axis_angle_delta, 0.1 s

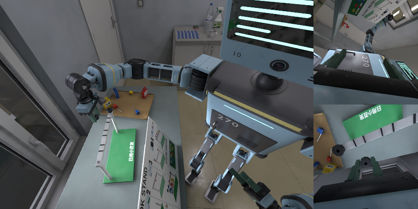R 493 -556 235, 0 0 -100, 79 61 -1, 31. L 234 85 135, -12 -95 28, 42 21 89, 110. Base. Camera 614 -8 773, -51 -49 -71, -67 74 -3

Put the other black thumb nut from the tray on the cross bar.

right position: 3.7 4.4 1.1; rotation: 0.00 0.00 1.00 19.0; gripper: 0.0
left position: 0.0 0.0 0.0
base: 0.0 0.0 0.0
